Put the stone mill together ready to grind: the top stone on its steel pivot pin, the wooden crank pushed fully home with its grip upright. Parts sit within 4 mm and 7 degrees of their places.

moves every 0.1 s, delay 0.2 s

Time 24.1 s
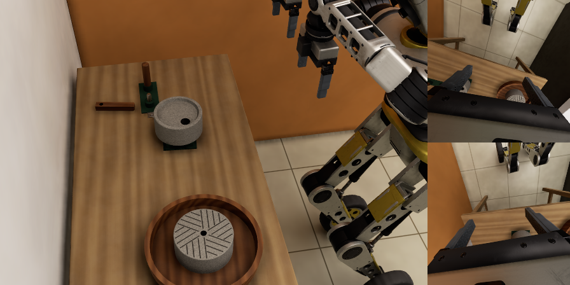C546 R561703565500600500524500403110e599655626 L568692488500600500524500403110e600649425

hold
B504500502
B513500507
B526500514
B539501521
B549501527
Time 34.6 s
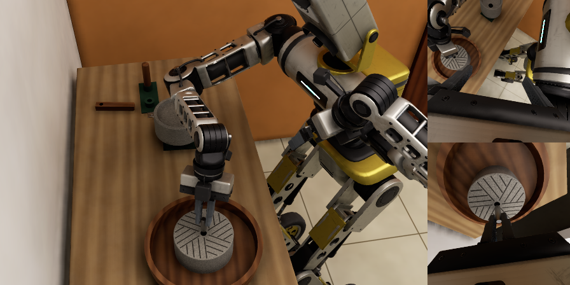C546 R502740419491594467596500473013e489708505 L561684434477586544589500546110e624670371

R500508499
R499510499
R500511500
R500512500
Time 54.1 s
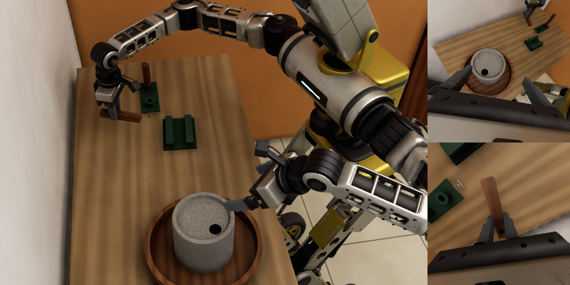C546 R440755520500600501473501404021e489699572 L523703415443572540559502580110e620677368

R523490454500512500500
R523490454500511500500
R523490454500511500500
R523490454500511500500
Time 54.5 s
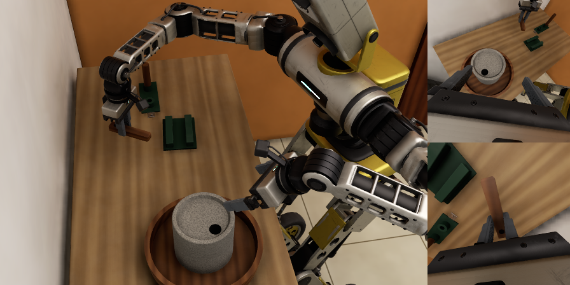C546 R450751499500600501456501410021e485699562 L523703415443572540559502580110e620677368

R523491454499512500500e492494466
R523491454499512500500e494494465
R523490454500511500500
R523490454500511500500
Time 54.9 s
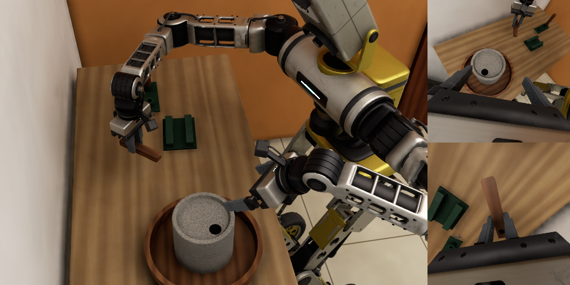C546 R460746479500600501441500419021e481697547 L523703415443572540559502580110e620677368

R522491455499511500500
R521492458499510500500
R518495466500508500500
R515499474500505500500
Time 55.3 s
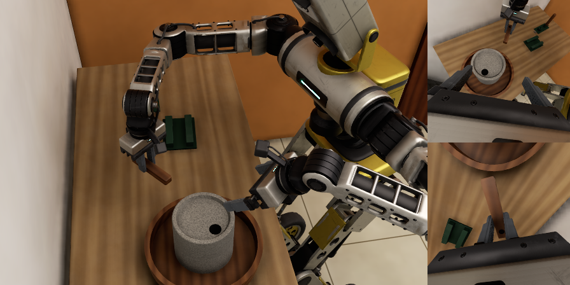C546 R468743461500600500430500428021e481696529 L523703415443572540559502580110e620677368

R512503482500503500500
R509505487
R505504493
hold
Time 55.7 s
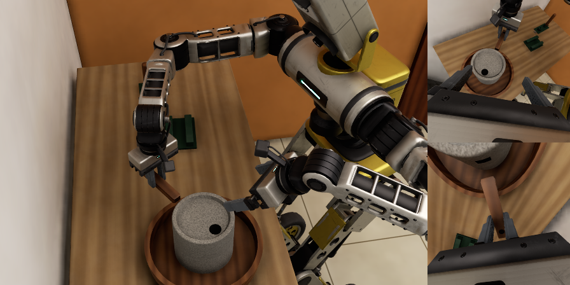C546 R474743450500600501425501434021e482696521 L523703415443572540559502580110e620677368

hold
hold
hold
R504499497
R508498494500501500500
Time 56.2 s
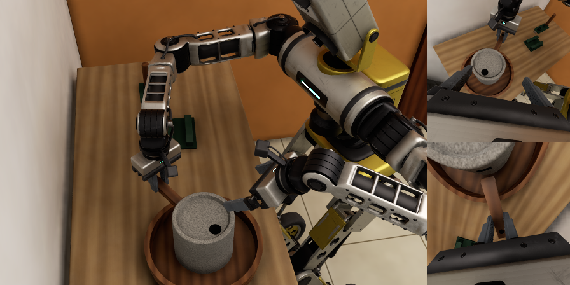C546 R475744449500600501425500434021e482696520 L523703415443572540559502580110e620677368

R510499491
R510500490
R511500489
R510500489
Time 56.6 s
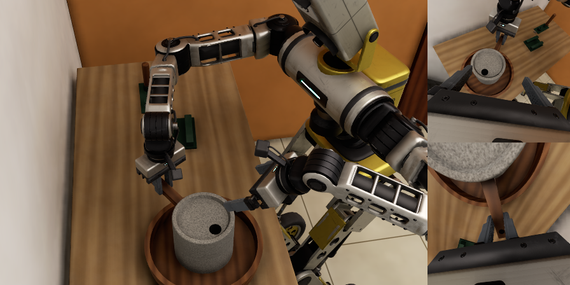C546 R479743446500600501425500434021e483696517 L523703415443572540559502580110e620677368

R509500490
R508500491499500500500
R507501492499500499500
R506501493499500499500
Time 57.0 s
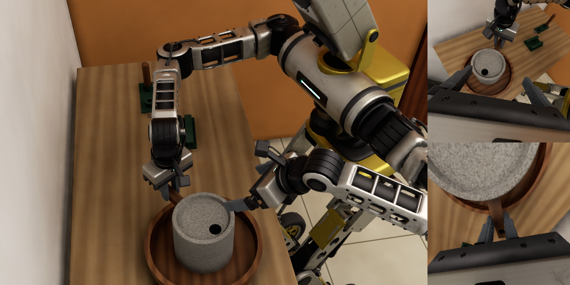C546 R483743441500600500425500434021e484696513 L523703415443572540559502580110e620677368

hold
hold
hold
R501500498499500500521
hold
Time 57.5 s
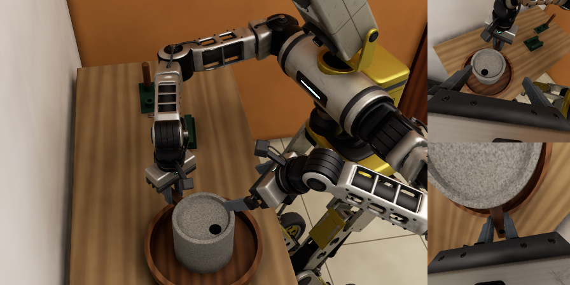C546 R484743440501600500425500434021e485696512 L523703415443572540559502580110e620677368

R501501499
hold
R500500501
hold
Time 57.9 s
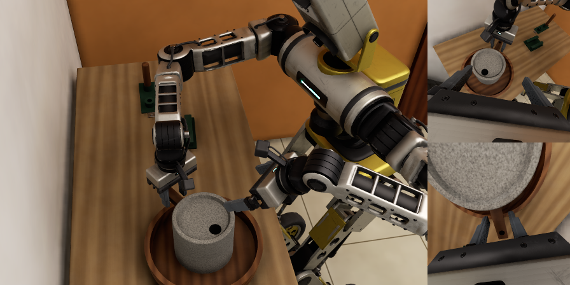C546 R484744439501600499425500434042e485696512 L523703415443572540559502580110e620677368

hold
R499491501
R498482502500500500506
R497478506
R496480511
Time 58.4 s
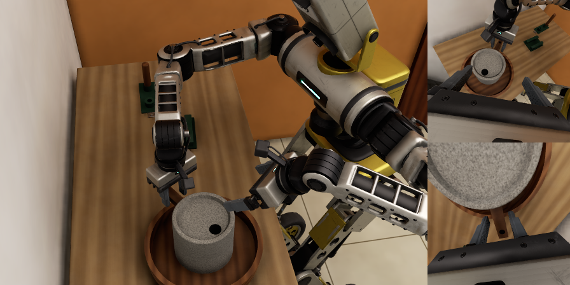C546 R484741440501600499425500434042e485694512 L523703415443572541559502580110e620677368

R493486524
R491492537500501500500
R489497546
R489499550501501499500
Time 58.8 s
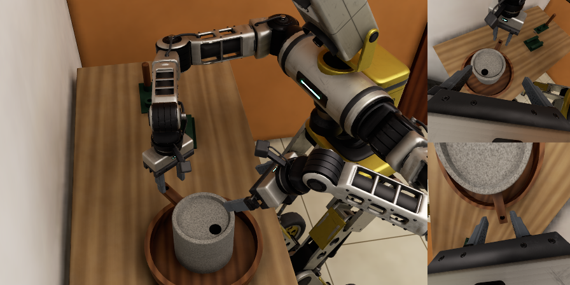C546 R481733450500600499424499435048e482692522 L523703415443572541559502580110e620677368

R489499552501502499500
R489499552
R489499552501501500500
R488499552501501500500
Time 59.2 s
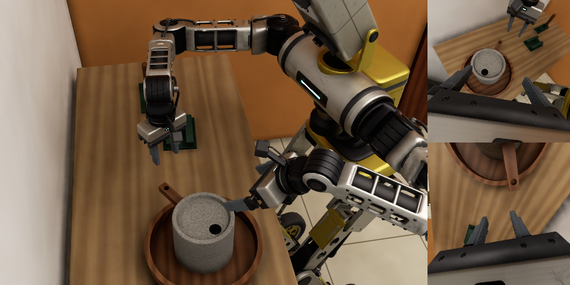C546 R477733473501600499423500436048e480693544 L523703415443572541559502580110e620677368

R488500552501502500500
R489500553
R489499552500501500500
R488499552500501500500
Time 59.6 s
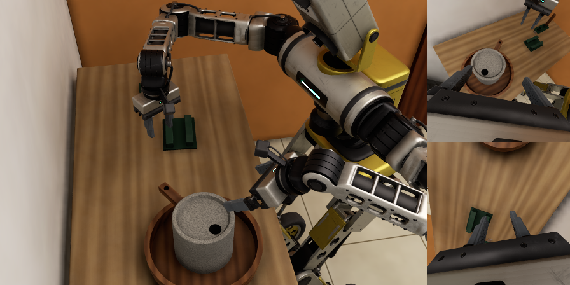C546 R473732493500600500422500438048e485694565 L523703415443572541559501580110e620677368

R488500552501502500500
R489501552
R489501552500501500500
R488501552500501500500
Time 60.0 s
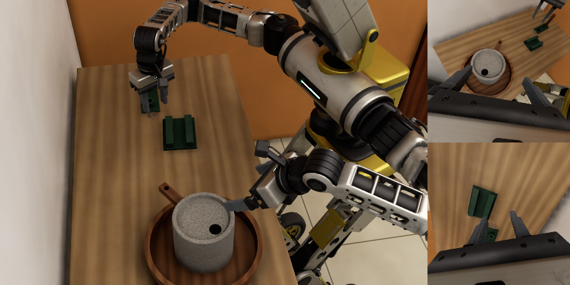C546 R468732516500600500420500440048e496694583 L523703415443572541559501580110e620677368

R488502552501502500500
R488503552
R489504552501501500500
R489505551500502500500
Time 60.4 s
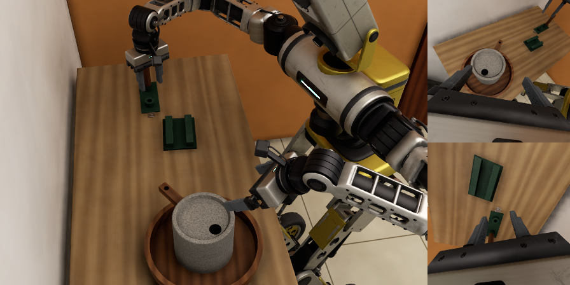C546 R463733542500600500419500441048e509693596 L523703415443572541559502580110e620677368

R488506551
R488507551501501500500
R490508546501501501500
R492510538
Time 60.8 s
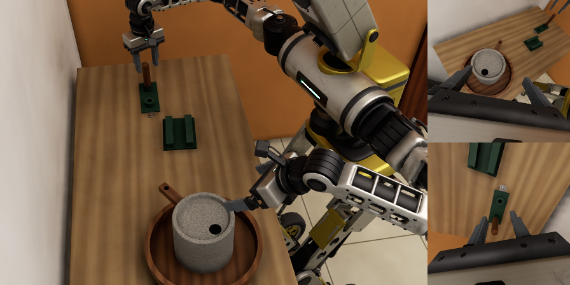C546 R459735562500600500418500443048e518691603 L523703415443572541559502580110e620677368

R495513523500501500500
R498515509
R499510502
hold
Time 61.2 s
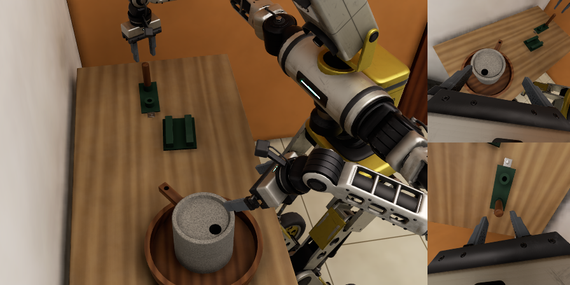C546 R456741576500600500417500444048e522691605 L523703415443572541559502580110e620677368

hold
hold
R500508499
R500518500
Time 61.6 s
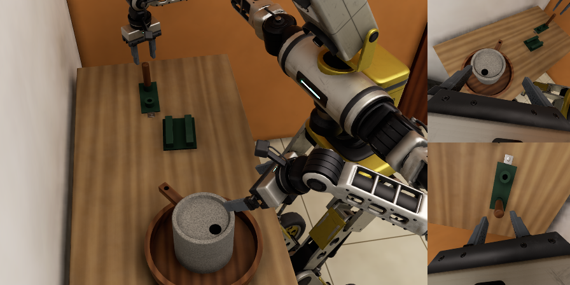C546 R456742577500600500417500444048e522691605 L523703415443572540559502580110e620677368

R500526500
R500530500
R500532500
R500531500
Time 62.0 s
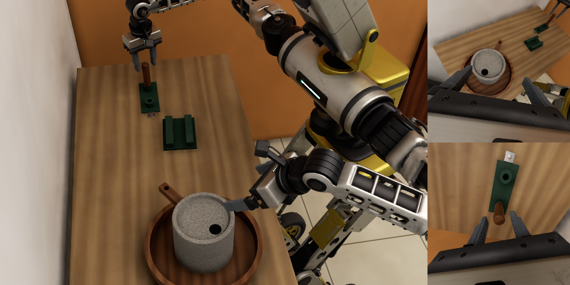C546 R456754576500600500417500444048e522691604 L523703415443572540559502580110e620677368

R500526500
R500519499
R500510500
hold
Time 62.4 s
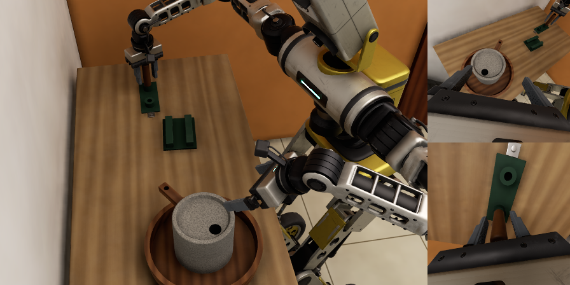C546 R456764576500600500417500444048e520692604 L523703415443572540559502580110e620677368

R500500500
R500500500500500500460
R500500500500500500460
R500500500500500500460
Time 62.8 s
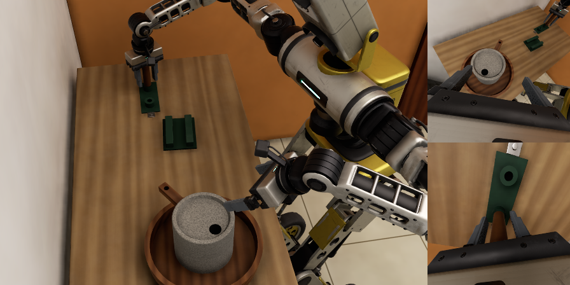C546 R456765576500600500417500444047e520692604 L523703415443572540559502580110e620677368

R500500500500500500477
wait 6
R500491500
R500482500
R500476499
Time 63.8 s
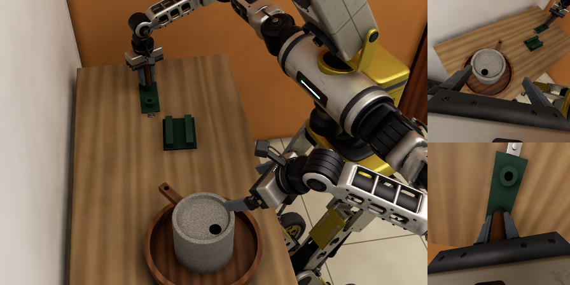C546 R456764576500600500417500444023e520692604 L523703415443572540559502580110e620677368

R501475497500499500500
R502477490500496500500
R503480481500492500500
R506482468500488500500
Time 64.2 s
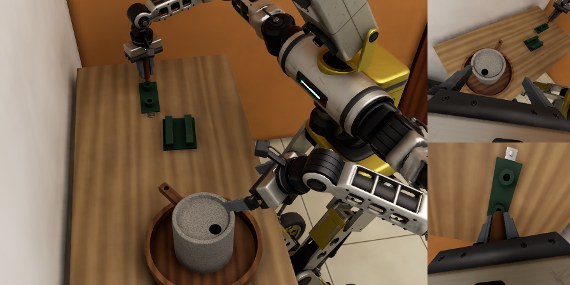C546 R456754575500600500418500443023e522691604 L523703415443572540559502580110e620677368

R508483459500484500500
R509483454500482499500
R509483453500482499500
R509485453499482499500
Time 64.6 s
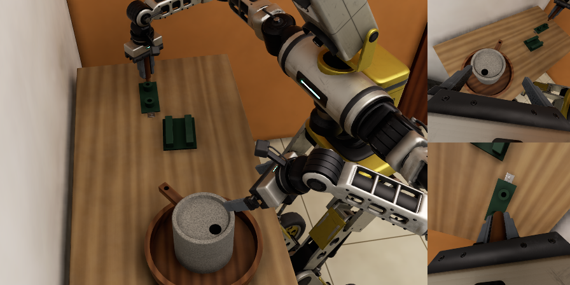C546 R459745558500600500434500425023e516692601 L523703415443572540559502580110e620677368

R509486454499482500500
R509488453499482500500
R509489452500482500500
R509491452500482500500e473501473
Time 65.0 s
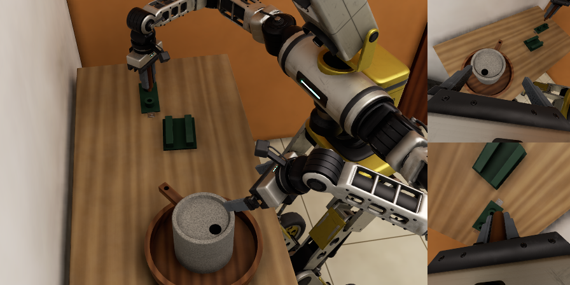C546 R462739540500600500454500411023e506695594 L523703415443572540559502580110e620677368

R509492452499483500500e474501469
R509494451499483500500e475504467
R510496451499482499500e476503464
R510495451500482500500
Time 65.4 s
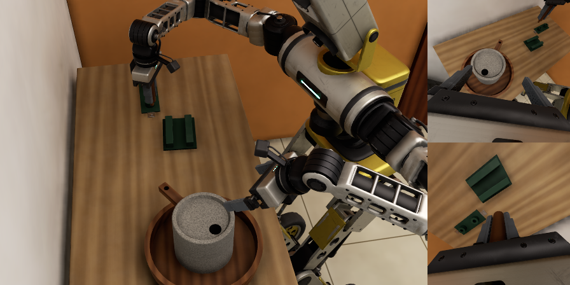C546 R466735515500600499483499402023e494697580 L523703415443572540559502580110e620677367

R510495451500482500500
R509496452499482500500
R509496452499482500500e486491458
R510495451499482500500e489488459
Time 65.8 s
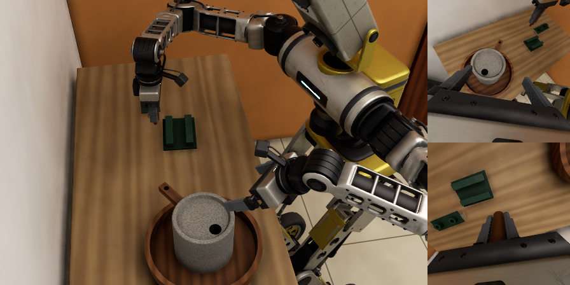C546 R470734496501600500507500400023e484697562 L523703415443572540559502580110e620677368

R509495451499482500500e491490456
R509496451499482500500e494494454
R510495451499482500500e498496453
R510495451499482500500e501487455 Le500499500
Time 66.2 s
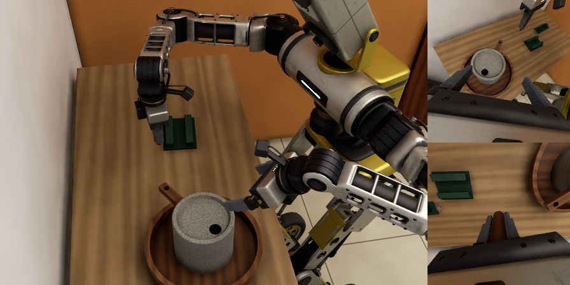C546 R474732475501600499534499406023e480693542 L523703415443572540559502580110e620677368

R509496452499483500500e505484456
R508495457499485500500e507491459
R507497464499487501500
R505504478499491501500
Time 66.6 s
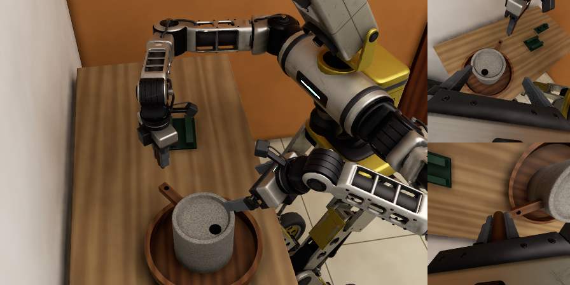C546 R478730453502600499558498418023e482688523 L523703415443572540559502580110e620677368

R502510491
R500507498
hold
R500500500
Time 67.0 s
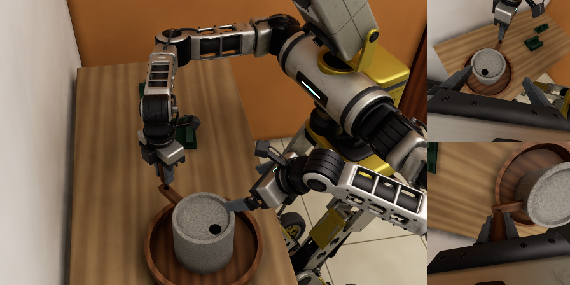C546 R479732445501600498566498425023e483689517 L523703415443572540559502580110e620677368

hold
R500501500
R500505501
R500509501
R500511500
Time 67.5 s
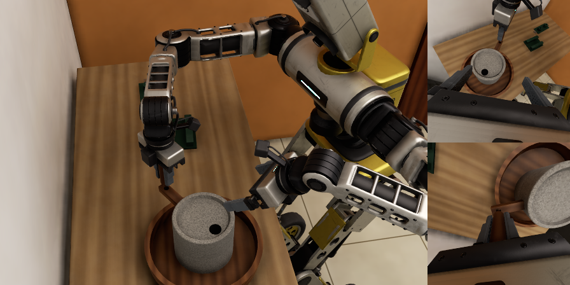C546 R479733445501600498566498425023e483690517 L523703415443572541559502580110e620677367

R501511499
R501511500
R500510500
R499506500
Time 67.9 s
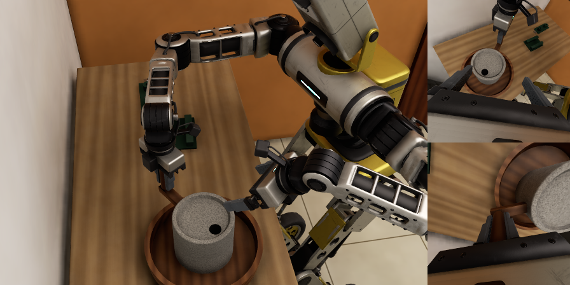C546 R479737445501600498566498425023e483692517 L523703415443572540559502580110e620677367

hold
R500502500
hold
hold
R500501500
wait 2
R500501500500500500510
R500501500500500500507
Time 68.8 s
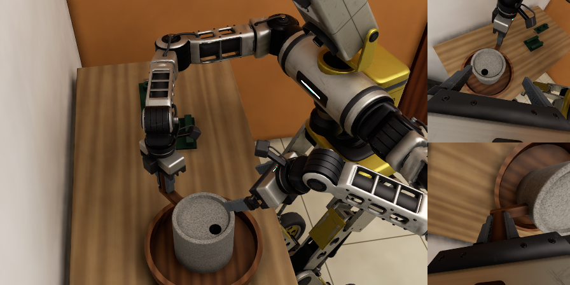C546 R479739445502600498566498425023e483693518 L523703415443572540559502580110e620677367

hold
hold
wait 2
R499492500500500500515
R499484500
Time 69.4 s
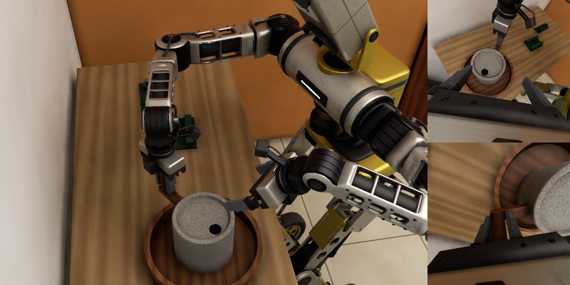C546 R479739445502600498566498425030e483693518 L523703415443572540559502580110e620677367

R500477500
R500473501
R500467501
R500462501500500500540e503476498
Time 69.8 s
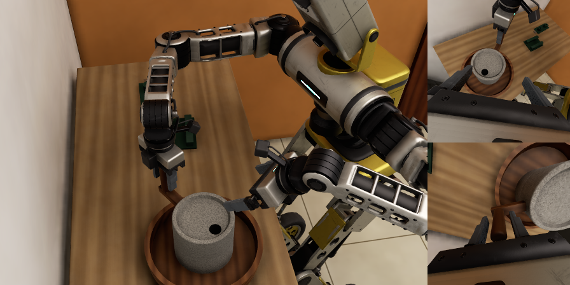C546 R479731445502600498566497425045e483688517 L523703415443572540559502580110e620677367

R504462505501500500540e504469503
R509466511501500500536e504468509
R516473518500500500500e502473518
R522479522e500480523
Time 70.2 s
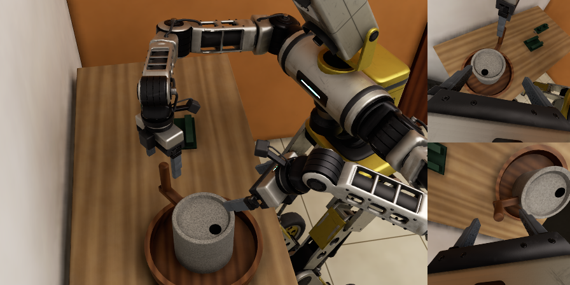C546 R481714448501600499566498425110e485676518 L523703415443572541559501580110e620677367

R520486520e499488518
R513491513
R506496506
R502499502
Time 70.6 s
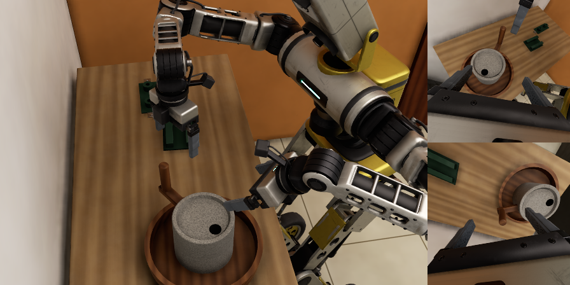C546 R489707456501600498566498425110e485670526 L523703415443572540559502580110e620677368

hold
hold
hold
hold
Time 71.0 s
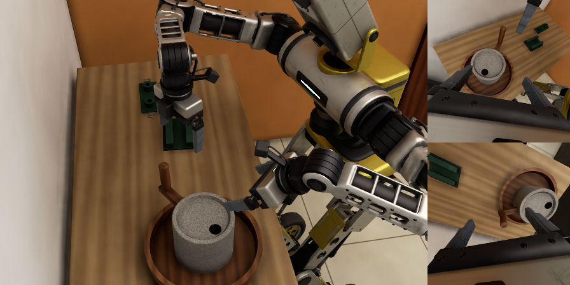C546 R489706456501600498566498425110e485670527 L523703415443572541559502580110e620677367

hold
hold
hold
hold
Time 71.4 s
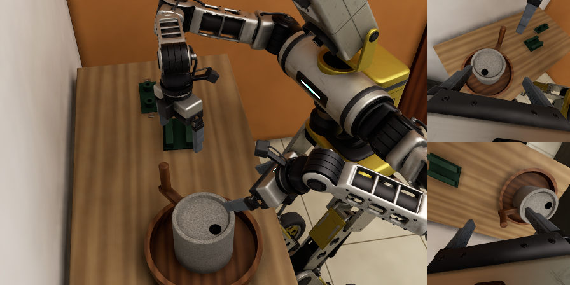C546 R489706456501600498566498425110e485670527 L523703415443572540559502580110e620677367

hold
hold
hold
hold
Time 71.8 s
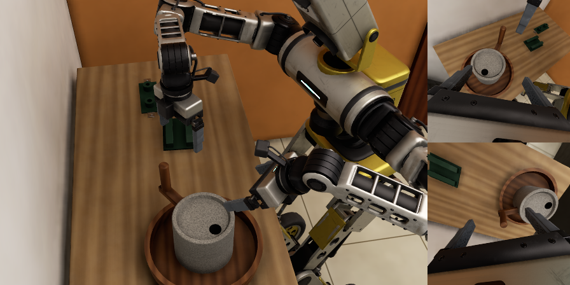C546 R489706456501600498566498425110e485670527 L523703415443572540559502580110e620677367

done
